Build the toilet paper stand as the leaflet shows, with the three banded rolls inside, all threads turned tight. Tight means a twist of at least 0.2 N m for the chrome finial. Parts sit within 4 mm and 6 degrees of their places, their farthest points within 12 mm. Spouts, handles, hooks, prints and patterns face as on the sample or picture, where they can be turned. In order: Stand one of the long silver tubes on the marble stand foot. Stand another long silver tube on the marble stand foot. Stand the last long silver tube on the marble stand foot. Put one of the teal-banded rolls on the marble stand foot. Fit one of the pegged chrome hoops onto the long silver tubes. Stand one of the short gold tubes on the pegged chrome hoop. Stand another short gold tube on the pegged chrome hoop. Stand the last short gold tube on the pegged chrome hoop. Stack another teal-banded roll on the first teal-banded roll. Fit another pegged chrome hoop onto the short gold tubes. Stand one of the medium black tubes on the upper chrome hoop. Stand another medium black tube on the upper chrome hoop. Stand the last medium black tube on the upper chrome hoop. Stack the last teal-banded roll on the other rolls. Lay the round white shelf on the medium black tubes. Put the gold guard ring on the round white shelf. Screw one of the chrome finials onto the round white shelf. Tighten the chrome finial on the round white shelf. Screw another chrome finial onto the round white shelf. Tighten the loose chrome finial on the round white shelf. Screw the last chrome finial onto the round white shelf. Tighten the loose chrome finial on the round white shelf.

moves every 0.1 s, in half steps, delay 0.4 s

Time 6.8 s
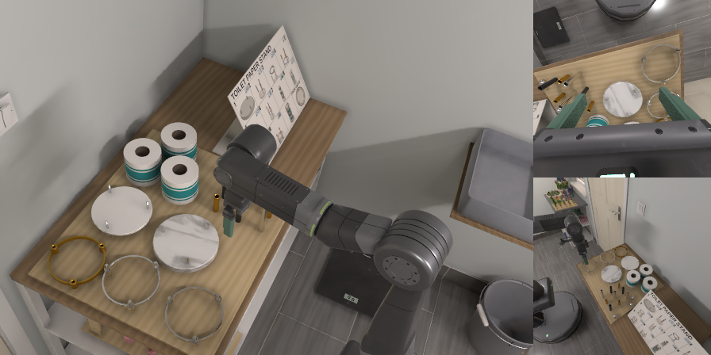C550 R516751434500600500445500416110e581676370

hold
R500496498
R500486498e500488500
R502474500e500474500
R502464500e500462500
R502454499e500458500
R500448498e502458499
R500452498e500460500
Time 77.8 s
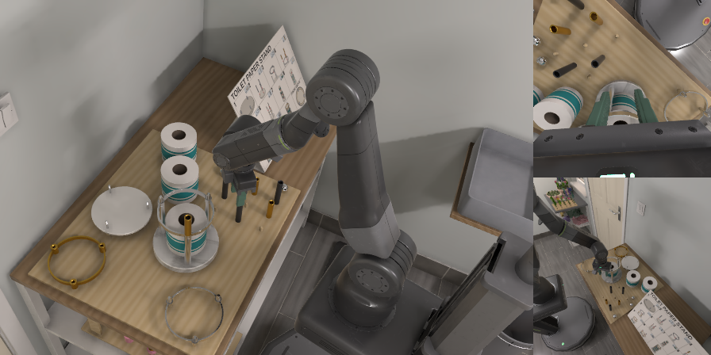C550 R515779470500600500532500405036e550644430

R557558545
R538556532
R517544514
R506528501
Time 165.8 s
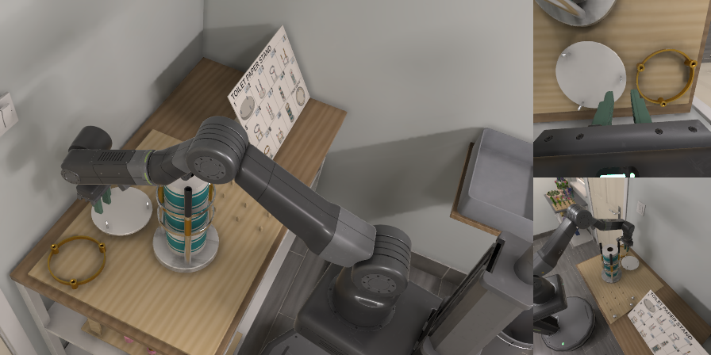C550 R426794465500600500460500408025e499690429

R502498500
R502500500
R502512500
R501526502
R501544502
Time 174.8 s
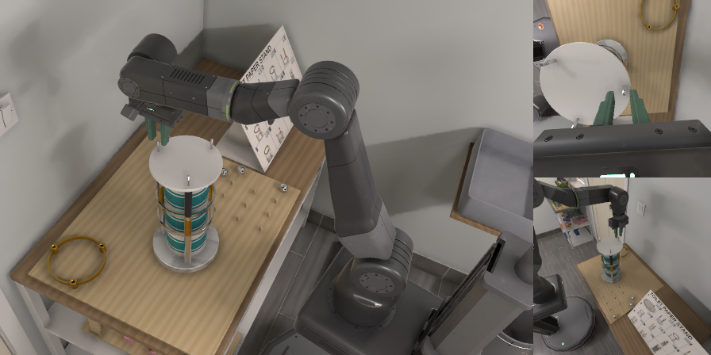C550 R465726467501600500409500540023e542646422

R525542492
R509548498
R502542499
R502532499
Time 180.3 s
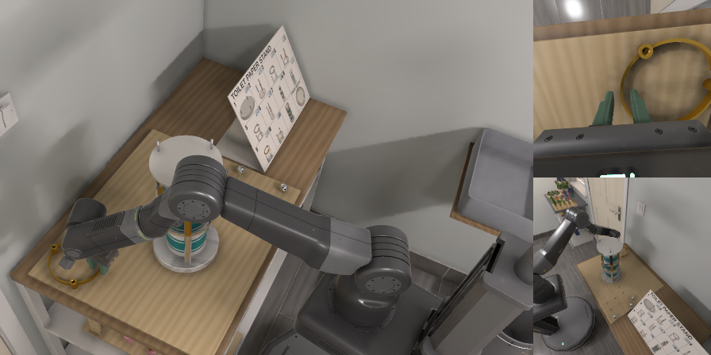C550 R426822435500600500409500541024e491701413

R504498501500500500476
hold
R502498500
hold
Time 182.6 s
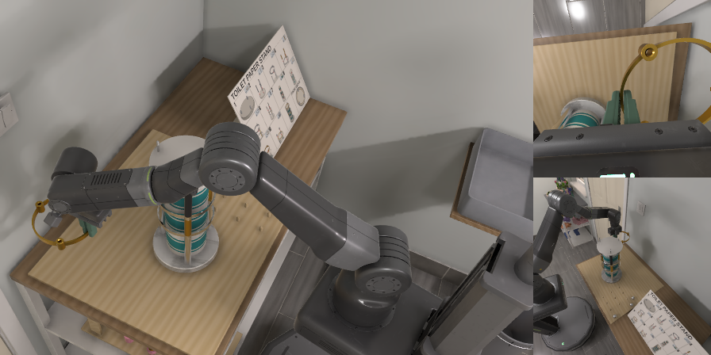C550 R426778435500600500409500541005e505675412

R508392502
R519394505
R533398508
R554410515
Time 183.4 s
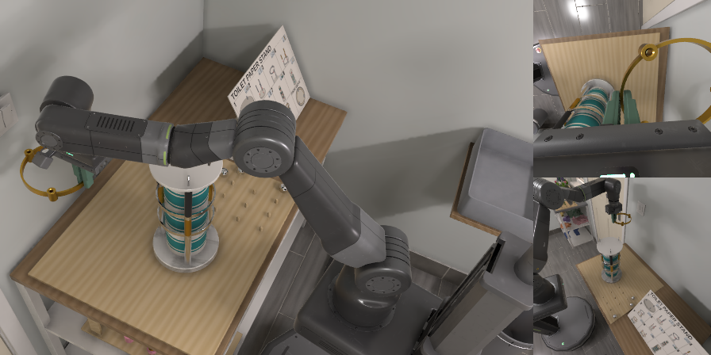C550 R431729436500600500409500541005e519660411

R604496529
R604502529500498500500
R604504529
R606504530500498500500
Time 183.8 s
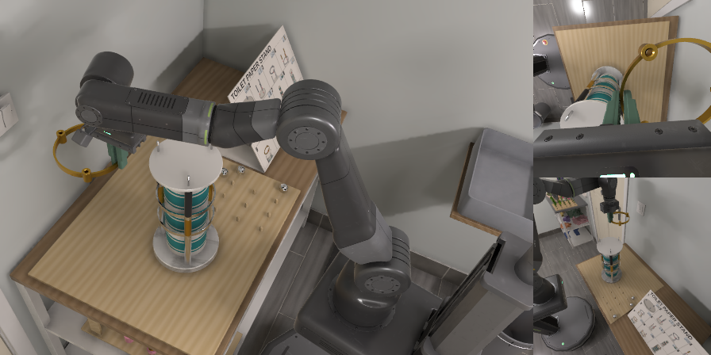C550 R451719441499600500408499540005e536648412

R605502527
R599502526500498498500
R591502524500496498500
R570502519
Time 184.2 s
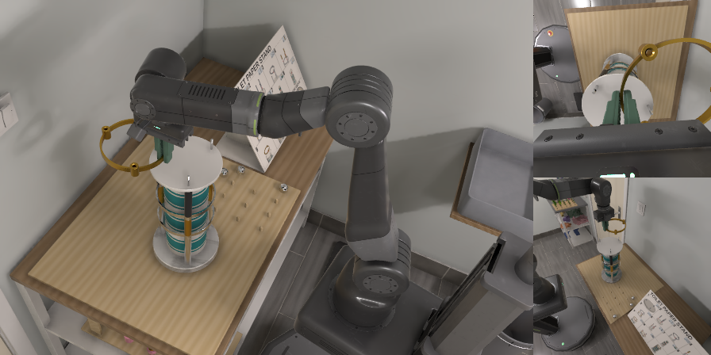C550 R474720448499600500407500538005e554639412

R545500511
R521500505502500500500
hold
hold
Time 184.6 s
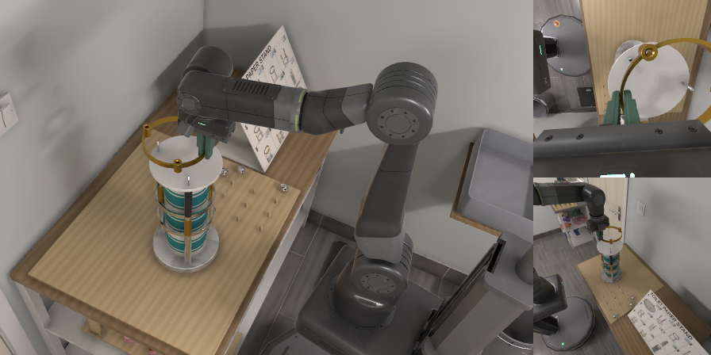C550 R492721453500600500407500536005e570635411

hold
hold
R500510500500498502500
R500524502
R500526502
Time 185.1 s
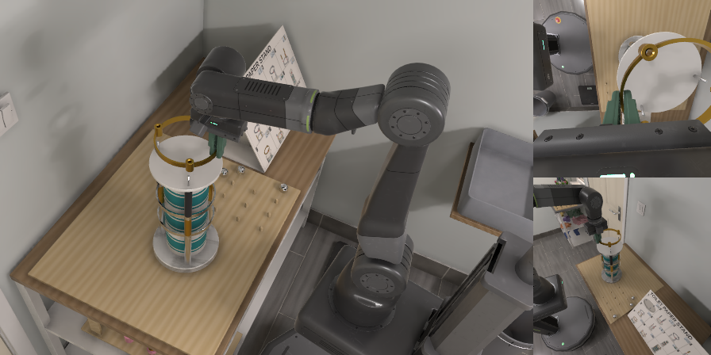C550 R498721454500600500407500536005e574634410

R500522502500498500500
R502518500
R502516500
R502516499
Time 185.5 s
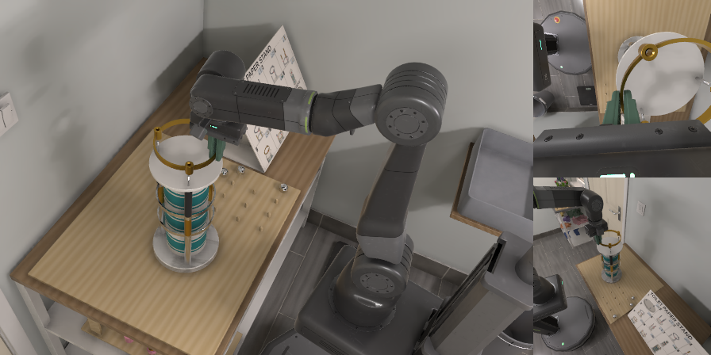C550 R498725455500600500406500535005e573634410

R502520499
R502522499
R502522500
R502522499
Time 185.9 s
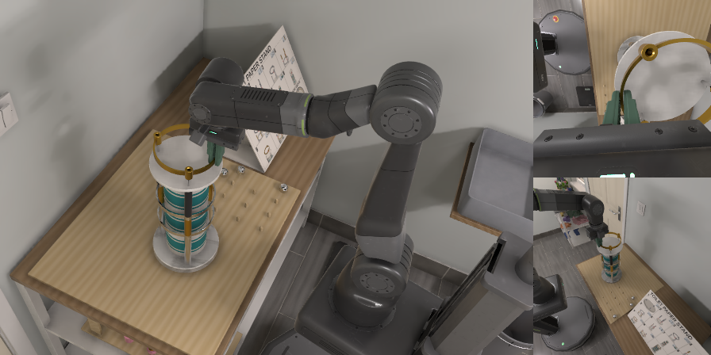C550 R498728455500600500406500534005e572635411

R502520499
R502512499
hold
hold
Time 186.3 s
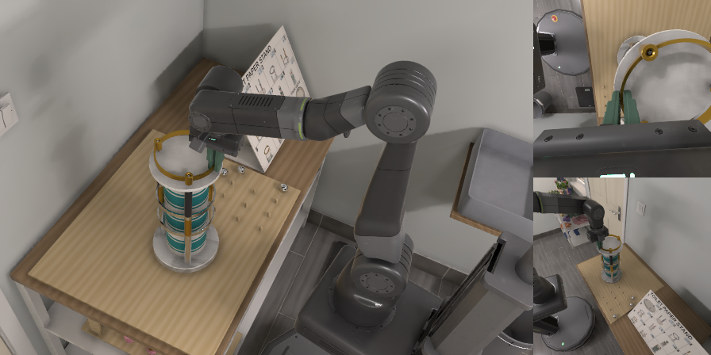C550 R498734455500600500406500534005e570635412

R502502500498500500517
hold
R502502499500500500500
hold
hold
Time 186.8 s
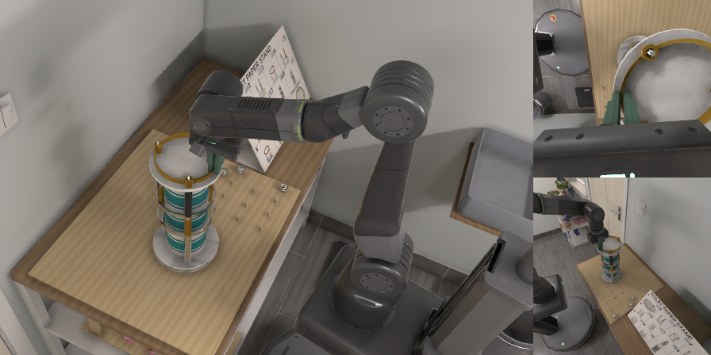C550 R498736455499600500406500534005e569635412

hold
R502488500
R502472500
R502448500
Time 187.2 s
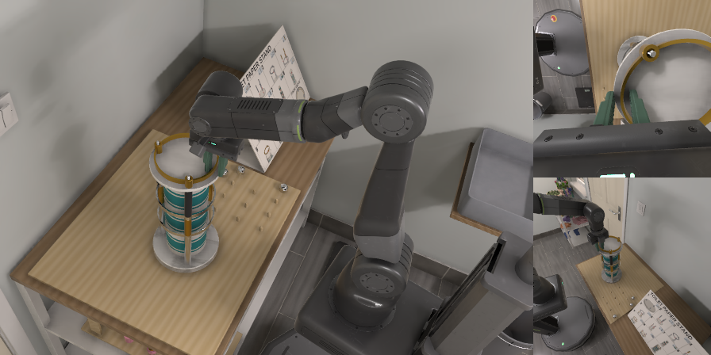C550 R498736455500600500406500534022e568635412

R501420502500498500500
R503408513500488500503
R505410532500474500500
R506438553500458500505
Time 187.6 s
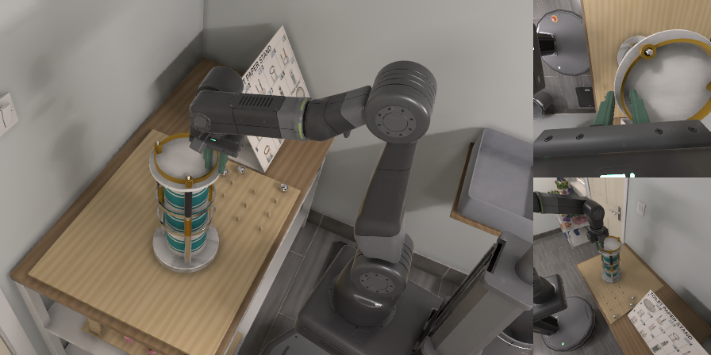C550 R498732455500600500406500534022e570635412

R507476574500442500500
R508514586500432498508
R509542591502428499500
R510558589502426500504
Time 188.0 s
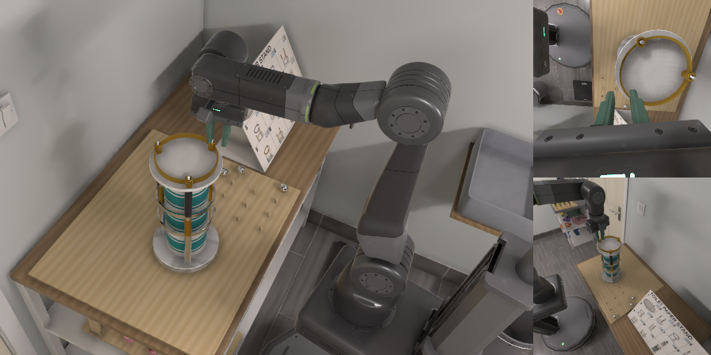C550 R498715458499600500403500525022e574634411

R510564587502426500500
R510566587502428500503
R510566587502428500500
R510564589502428500503
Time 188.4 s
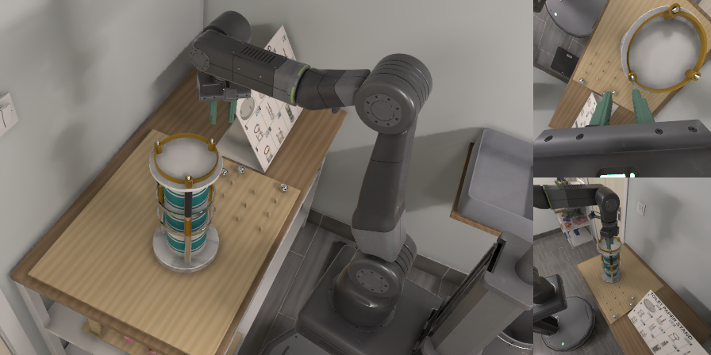C550 R500718479500600499405500470034e568636418

R510564589502428500500
R510568585502430500503
R510572578502434500500
R508580570502440500500
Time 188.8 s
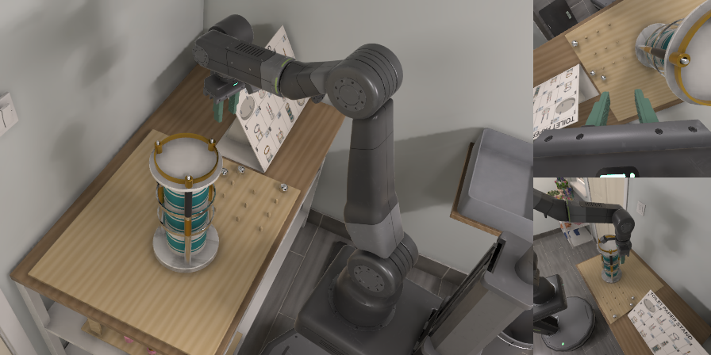C550 R502733498500600499435499424040e559641430

R506588559502448500500
R505594547502460500503
R506600534502470500500
R503604521502480500500
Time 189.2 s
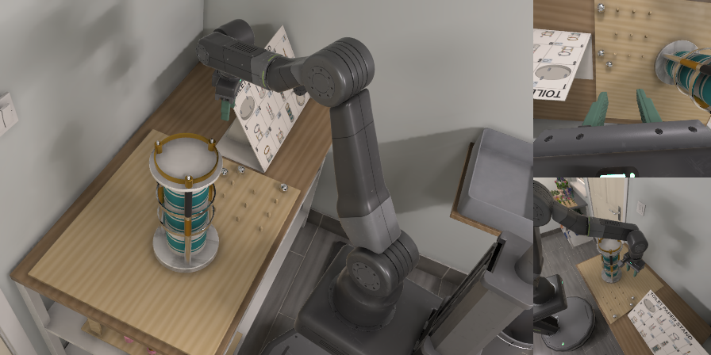C550 R503746515500600499475499403043e551649445

R502606511502490500500
R501608502
R500608498
R500606498
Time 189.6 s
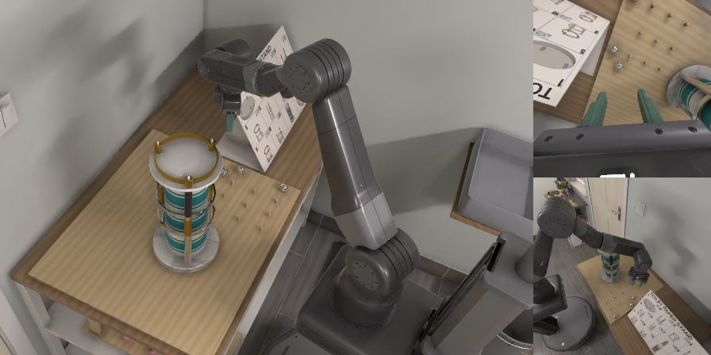C550 R505771527500600499509499400046e544660458

R500600498
R500584498
R500560498
R500532498
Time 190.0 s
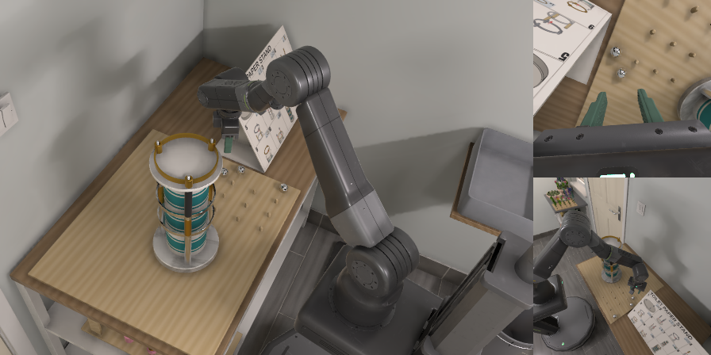C550 R505795528500600500512500401046e537671466

R500510498
hold
hold
hold
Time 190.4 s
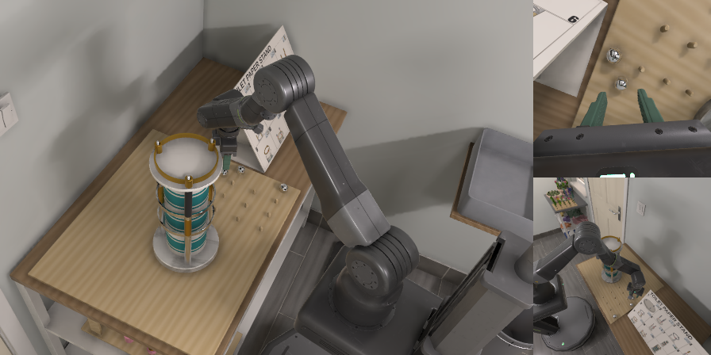C550 R505812528500600500512500401046e532682473

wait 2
R499498498
hold
R500498498
hold
R500500498
R500514498
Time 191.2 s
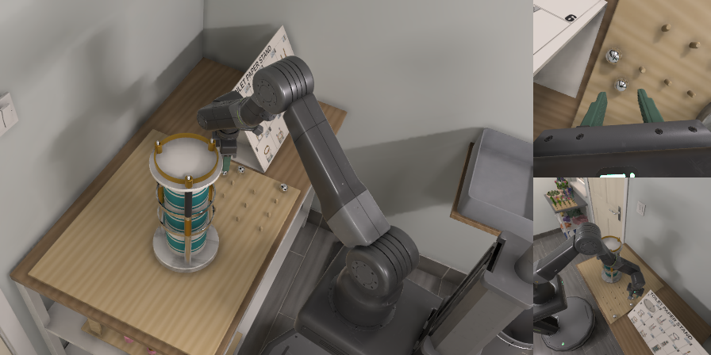C550 R504812528499600500512500401046e531683473

R500530500
R500544500
R500552500
R500546498
R502532499
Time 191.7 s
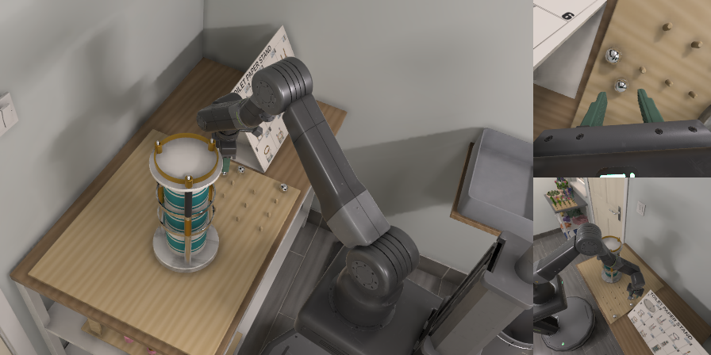C550 R504814528499600500512500401046e531684473

R502514499
R500502498
hold
R500498498500500500460
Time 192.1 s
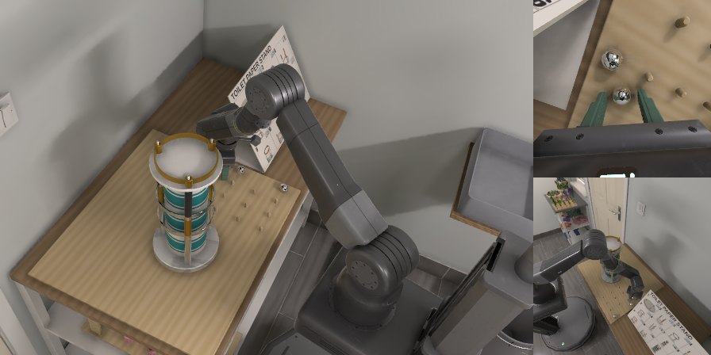C550 R504825528500600500512500401046e528692477

R500498498500500500460
R500498498500500500460
hold
R500498498500500500460
R500498498500500500474
hold
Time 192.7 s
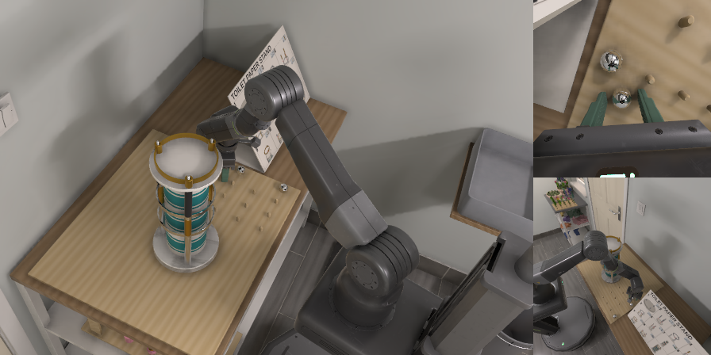C550 R504826528499600500512500401046e527693477

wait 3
R500482498
R500462498
R502434499
R502412499
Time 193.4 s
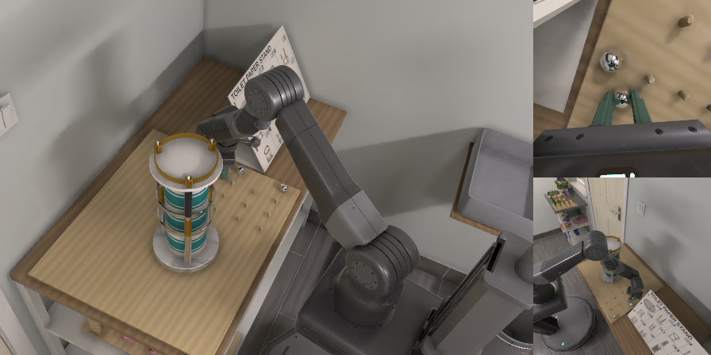C550 R504826528500600500512500401025e527693477

R500398498
R501394496
R500390498
R500390498
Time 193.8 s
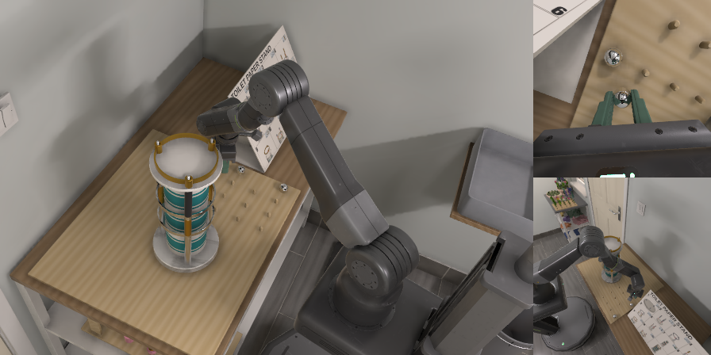C550 R504816528499600500512500401025e529687475

R500392498
R500392498
R501392496500498498500
R500392492500494498500
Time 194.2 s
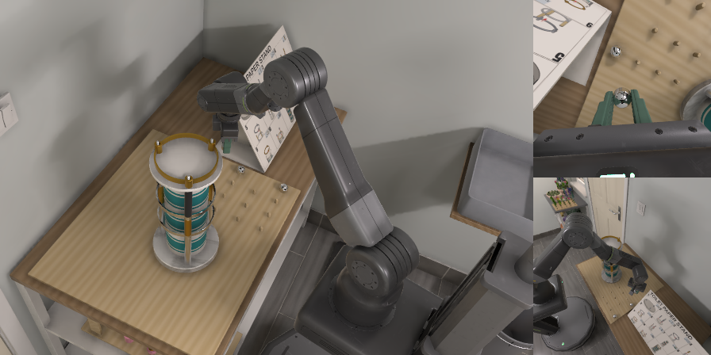C550 R504792528499600500512500401025e536673468

R496392483500486500500
R495396470500476500500
R492402457500464500500
R488408446500454500500
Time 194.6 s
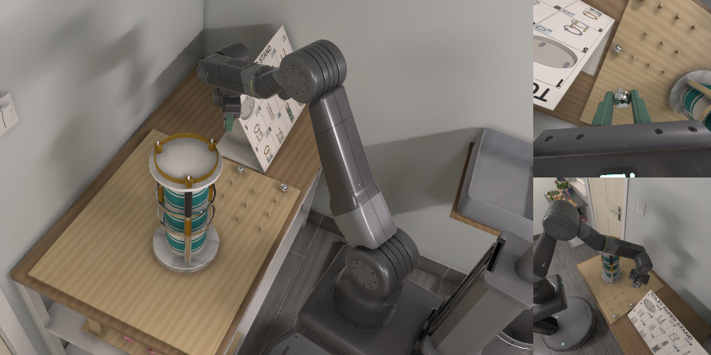C550 R504769528500600500513500401025e542662460

R487418433500444500500
R486428423500436500500
R483440418500432500500
R483452418498430500500
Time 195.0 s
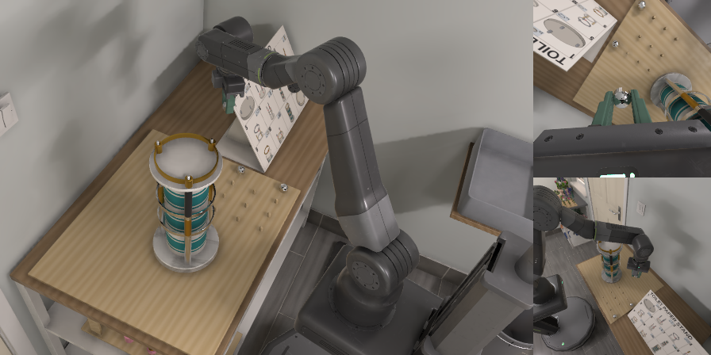C550 R503746521500600500534501406025e548653450

R483460418498430500500
R483462418500430500500
R483462418500430500500
R485462418500430500500
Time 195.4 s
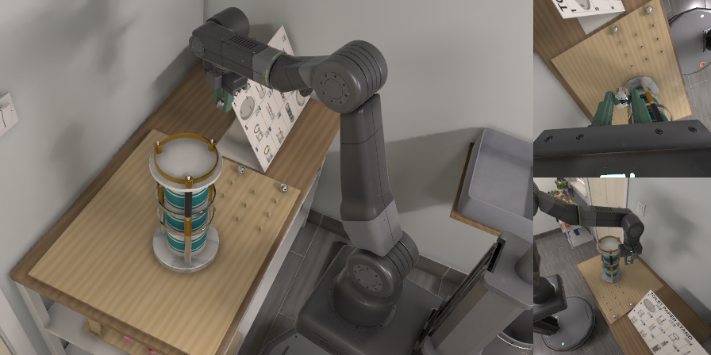C550 R499732504500600501575501434025e554645437

R485462418500430500500
R485460418500428500500
R485462418500428500500
R483464418498430500500
